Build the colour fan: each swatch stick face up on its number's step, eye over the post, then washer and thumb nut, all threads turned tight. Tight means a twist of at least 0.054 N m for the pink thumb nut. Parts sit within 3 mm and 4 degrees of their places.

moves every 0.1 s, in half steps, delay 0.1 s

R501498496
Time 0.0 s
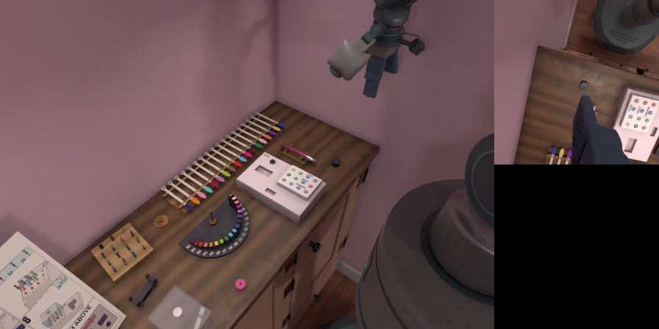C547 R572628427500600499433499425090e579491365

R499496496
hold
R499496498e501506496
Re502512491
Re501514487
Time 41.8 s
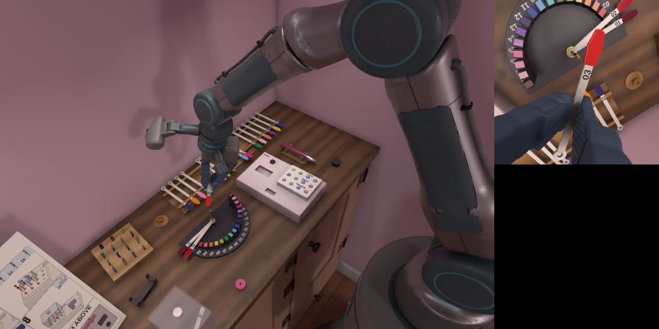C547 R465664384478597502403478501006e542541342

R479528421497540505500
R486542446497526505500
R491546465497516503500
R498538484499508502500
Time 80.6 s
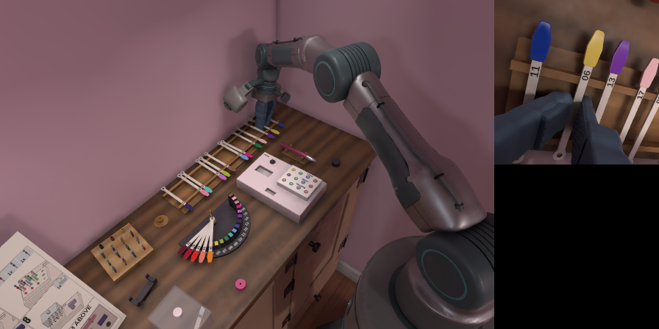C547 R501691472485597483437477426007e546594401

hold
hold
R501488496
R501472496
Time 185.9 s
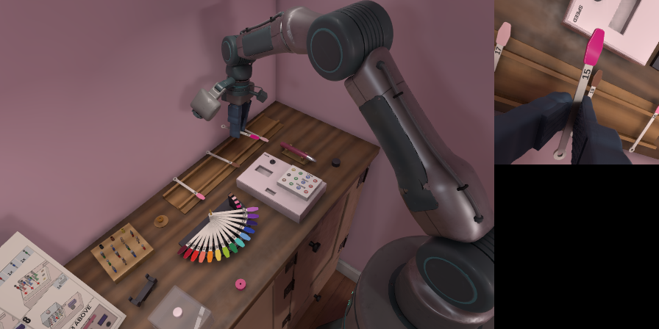C547 R483667436490597480455478414007e539564378

R504488365495452497500
R499498362493450498500
R495498361491450498500
R489500364490452501500
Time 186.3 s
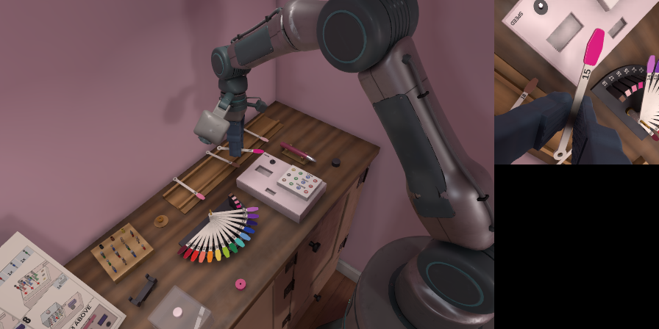C547 R483663409498597476485476404007e540552364

R485504374490456501500
R484516392490462501500
R486528415492470500500
R491542442494480502500
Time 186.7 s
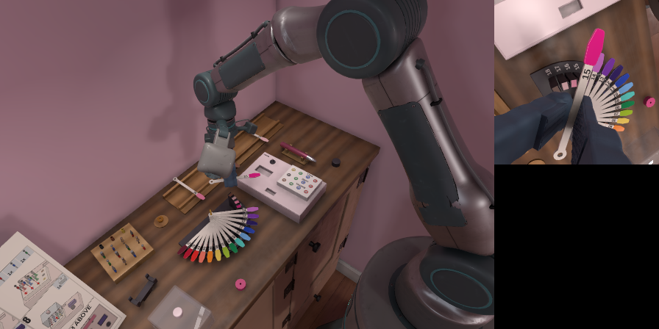C547 R481665384506596471516471406007e537548353

R494546462494486502500
R497538482
R500526494
hold
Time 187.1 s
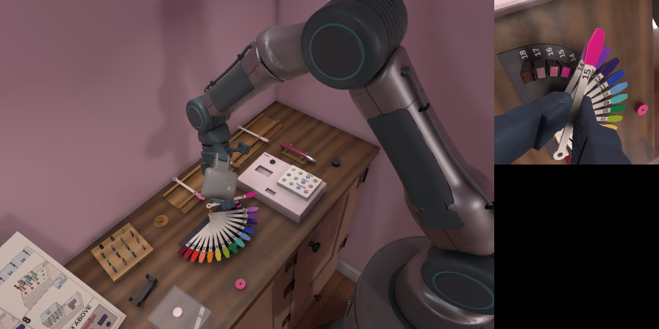C547 R479674375509595469526467409007e532551352

R504500499
hold
hold
hold
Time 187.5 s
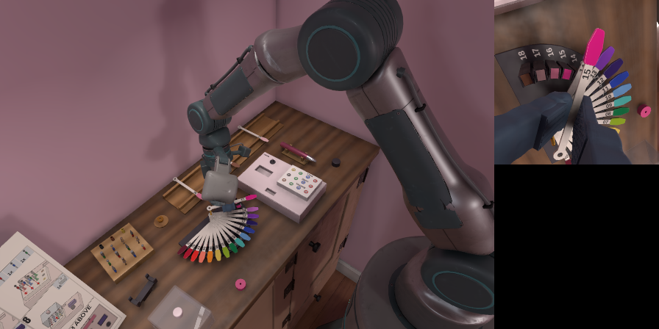C547 R479675375509595469526467409007e532551353

hold
R502498499
R504500501
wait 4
R501500502
R499504504499500498500
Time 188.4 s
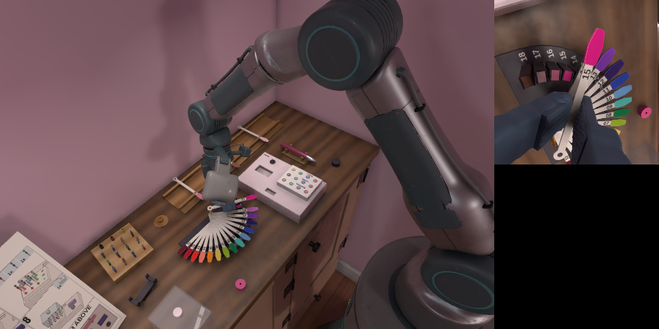C547 R479675376509594469526467409007e532551353

R499508504498498499500
R501508502
R502508501500500500500
R502508499
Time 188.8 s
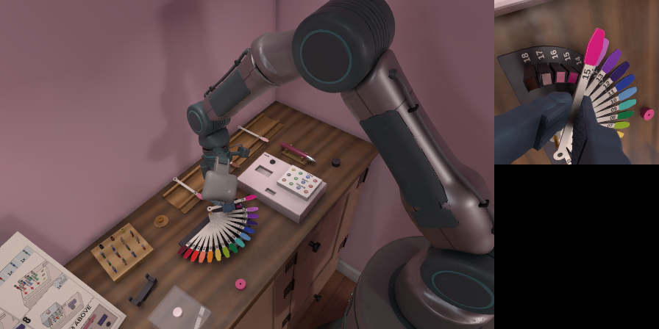C547 R479677377510594468527466410007e530553354

R502508499
R502504499
R502502499
R501502498
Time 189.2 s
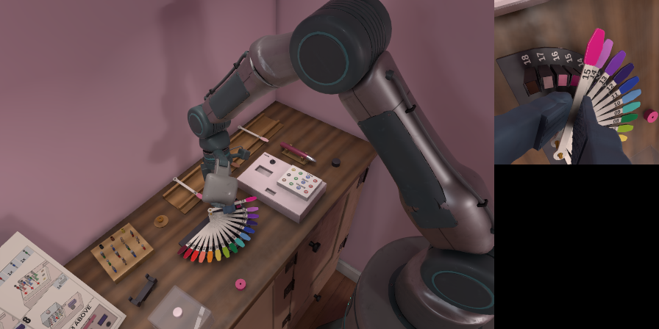C547 R479679377510594468526466410007e529554355

R501502498
hold
hold
hold
R502496499496500499500
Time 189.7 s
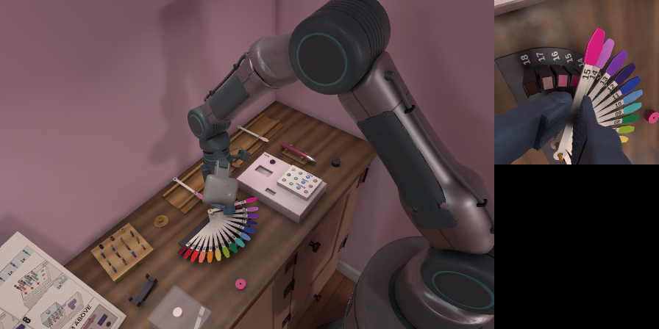C547 R479680377510594468526466410007e529554355

R502496499491500498500
R502498499
R502500499498500501504
R504498499500500500500
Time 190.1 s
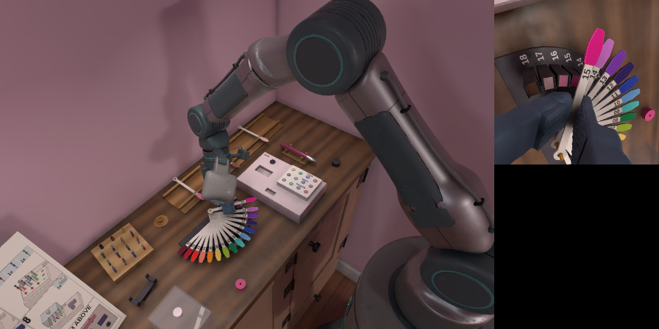C547 R479680377511593464526462411007e528556357

hold
R502498499
hold
R501498498
hold
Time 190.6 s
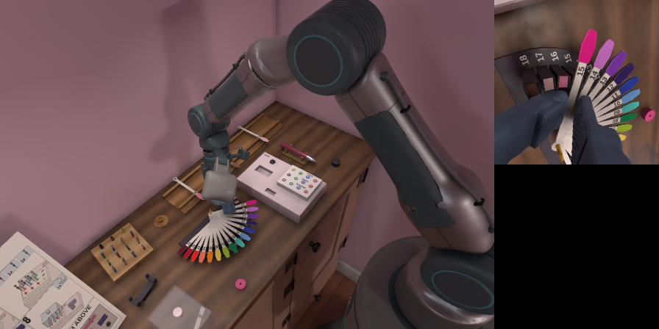C547 R479680377511593464526462411011e528556357

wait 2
R502484499
R502468499
R497446505502504499500
R491434513504510499500
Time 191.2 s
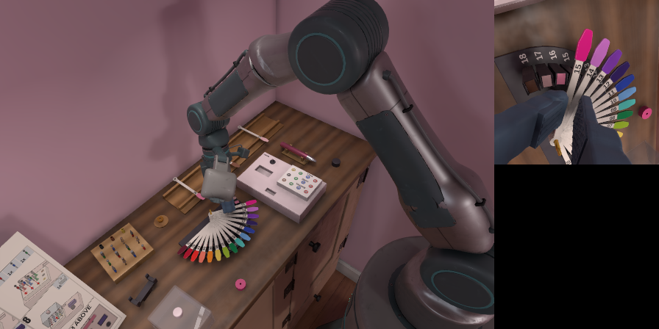C547 R479677377511593464526462411011e529554356

R478446528506522498500
R464470545510536497500
R443490565512552497500
R425498577514564498500
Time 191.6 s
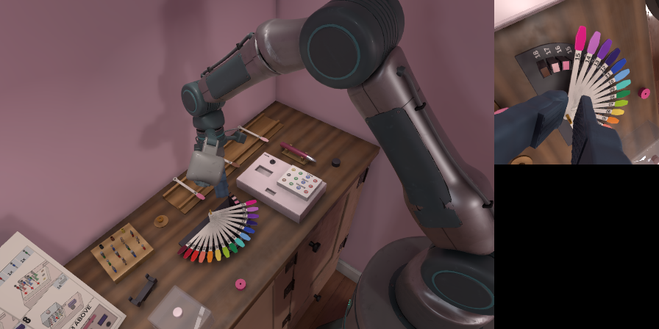C547 R474667382507594467511466407011e532552355

R412506583515574500500
R407518580513576501500
R416536567511566503500
R429552552507554504500
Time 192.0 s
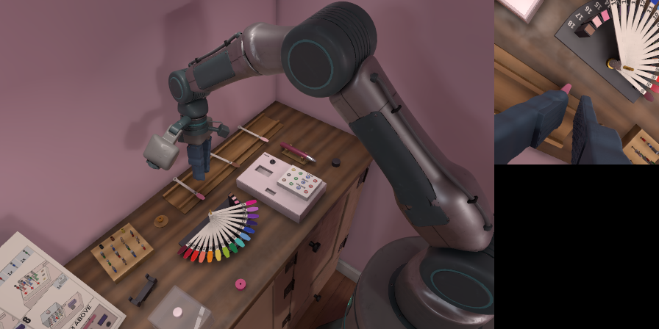C547 R457669399495597475464475410011e526561361

R448556532505538505500
R468556519503524505500
R486542508503512505500
R498526501
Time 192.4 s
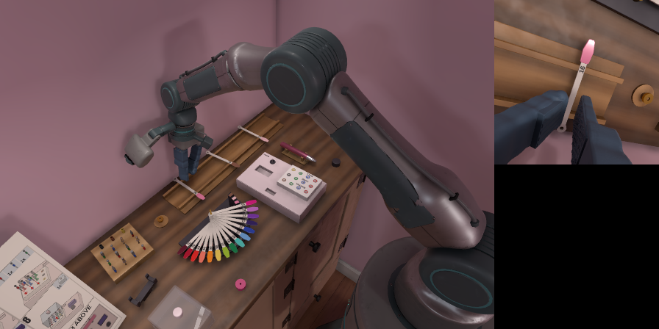C547 R445680407487597481439478424011e519571366

R502508499
R501502498
hold
hold
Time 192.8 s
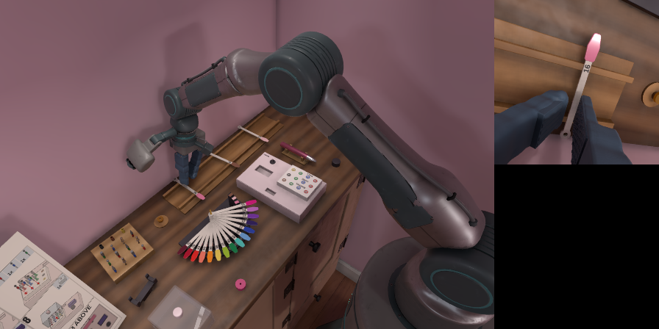C547 R445684407486597483438477425011e519572367

R495506489
R489514482
R492520484
R498520494
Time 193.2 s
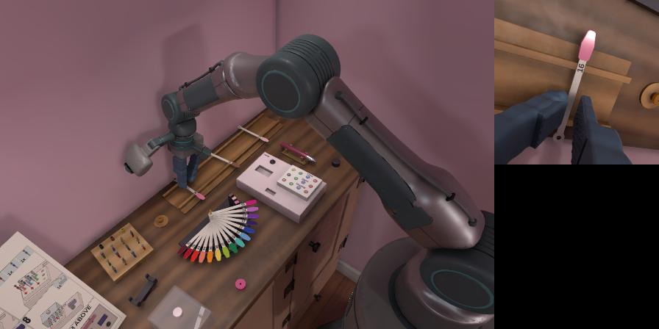C547 R443686405486597483438477425011e518573366

R502518499500500500500
R502518499
R502516499
R502514499
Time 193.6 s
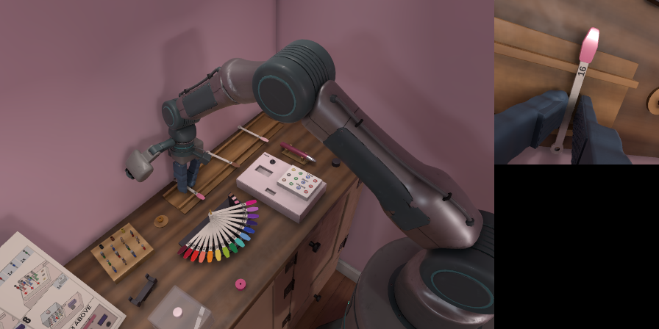C547 R443691405486597483438478425011e516575367

R502506499
R502504499
hold
R502504499500500500496
hold
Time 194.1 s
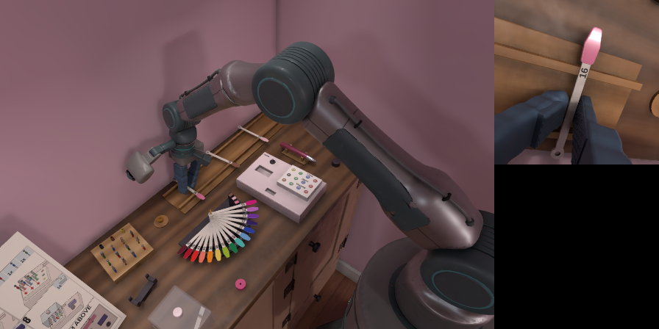C547 R443691405486597482438477425011e516576367

hold
hold
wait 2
R502488499
R504470499
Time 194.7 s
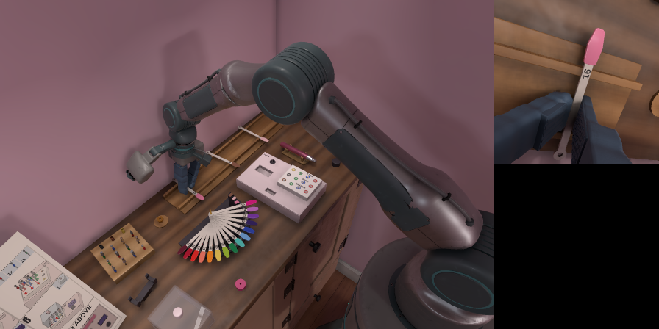C547 R443691405486597482438477425007e516577367

R511436495502494499500
R524410488501484498500
R540400477501468498500
R559412466500454494500
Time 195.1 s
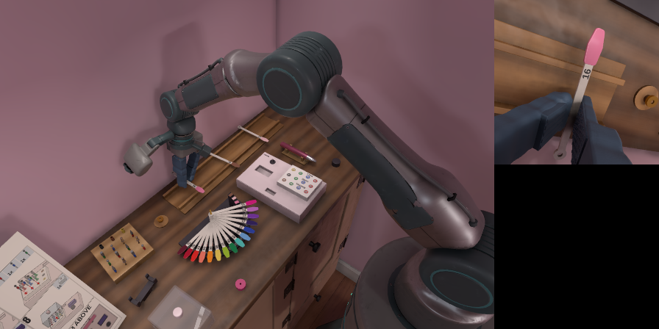C547 R445681404487598482442478422007e519570364

R579438453498436492500
R592464441494422491500
R597484429490414492500
R594494426488414493500
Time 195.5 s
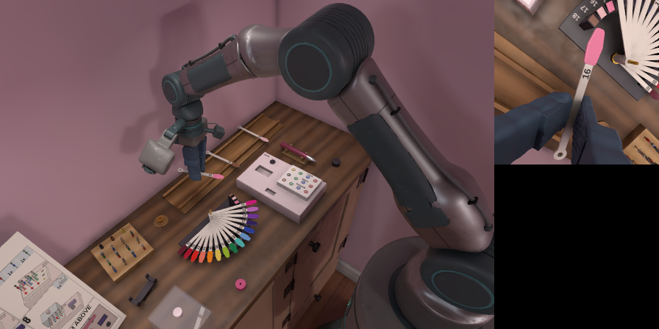C547 R459667395499598479479479405007e527558358

R581502431486424493500
R563510442486438493500
R543524458488458495500
R528534472491474496500
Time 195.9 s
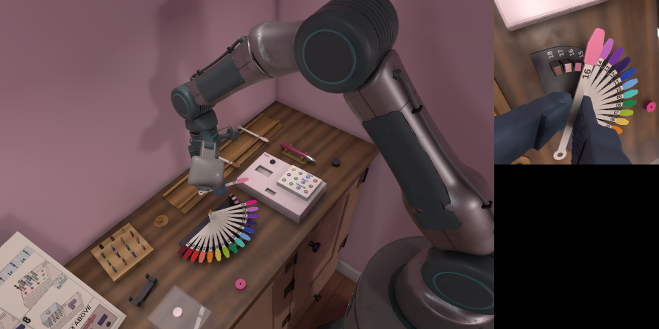C547 R476668382515595474530471409007e530552353

R515534486495486497500
R507524494
R503510497
hold
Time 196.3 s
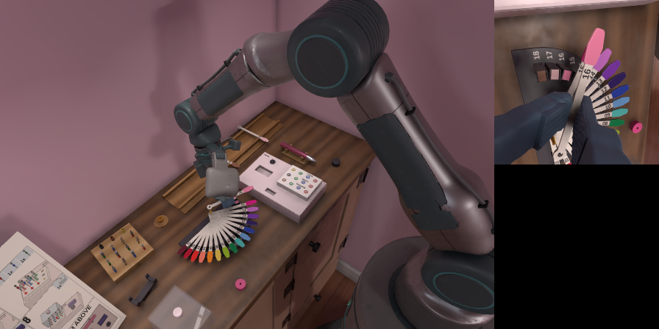C547 R479674378520594473541467415007e528554353

hold
hold
R502498499
R501502502
R499506504501500502500
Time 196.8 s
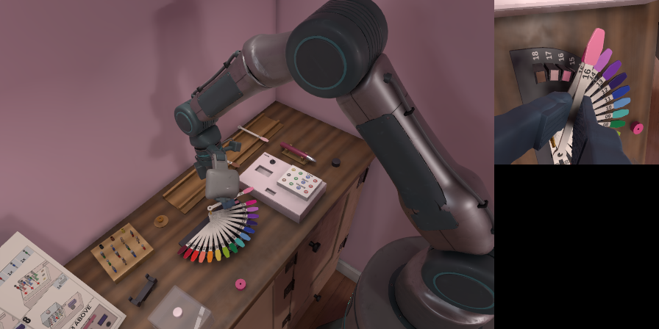C547 R479675378520594472541467415007e528554353

R499508504
R501508502
R502508499
R502508499
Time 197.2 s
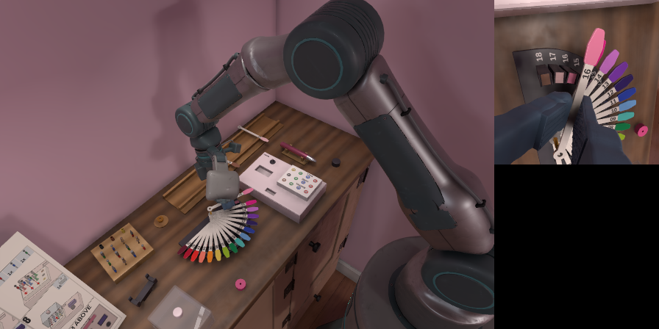C547 R479677379519594473541467415007e527555354

R502508499
R502506499
R502504499
hold
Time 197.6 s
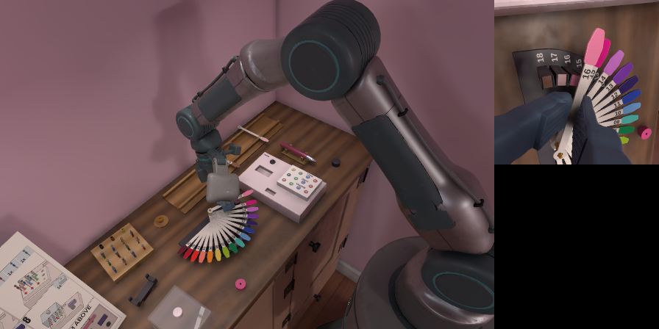C547 R479679379519594473541467415007e526556354

hold
hold
R502496499496500499500
R501496498491500496500
hold
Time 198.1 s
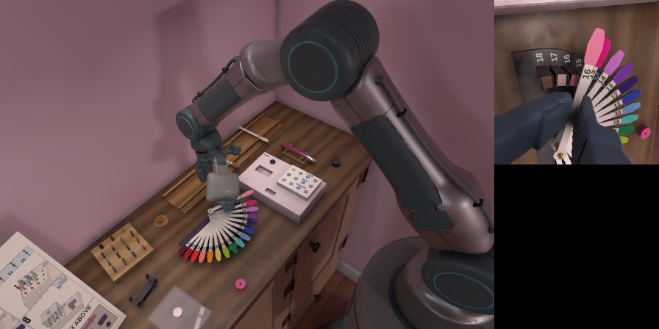C547 R479679379520594471541465416007e526557355

R504498499498500499504
R504498499
hold
hold
